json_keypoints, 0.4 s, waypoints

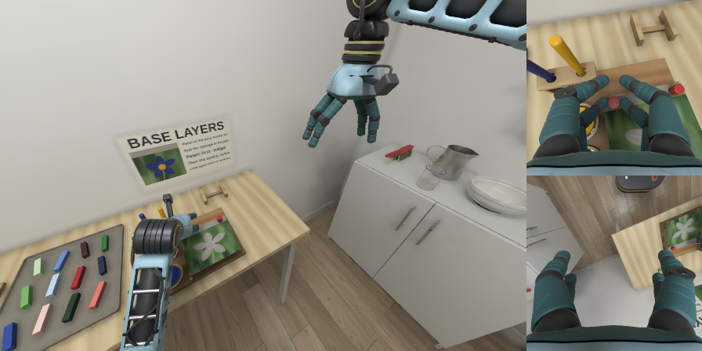R 465 -232 387, 0 0 -100, 0 100 0, 112, tips 19 -66 131, 19 66 131, -19 66 131, -19 -66 131. L 528 184 86, 70 12 -71, 17 -99 0, 12, tips 19 14 131, 19 -14 131, -19 -16 132, -19 15 131. Base. Camera 139 -14 547, 79 -12 -60, -16 -99 0
{"right": {"points": [465.3, -232.2, 507.2, 465.1, -297.9, 387.2, 465.1, -166.2, 387.3], "thumb": [18.6, -65.8, 131.2], "index": [18.6, 65.7, 131.2], "middle": [-18.6, 65.7, 131.2], "ring": [-18.6, -65.7, 131.2]}, "left": {"points": [444.3, 170.2, 171.1, 530.8, 168.5, 86.3, 525.4, 200.4, 86.3], "thumb": [18.7, 14.1, 130.8], "index": [18.6, -14.4, 130.8], "middle": [-18.6, -15.7, 131.6], "ring": [-18.6, 15.5, 131.1]}, "base": [0.0, 0.0, 0.000]}

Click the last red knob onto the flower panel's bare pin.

{"right": {"points": [465.2, -231.7, 507.4, 465.2, -297.5, 387.3, 465.1, -165.8, 387.4]}, "left": {"points": [444.9, 169.5, 167.5, 531.0, 168.3, 82.3, 525.2, 200.6, 82.4], "thumb": [18.7, 14.3, 130.9], "index": [18.6, -14.7, 130.9], "middle": [-18.6, -8.7, 128.7], "ring": [-18.6, 9.5, 129.2]}, "base": [0.1, 0.3, 0.000]}
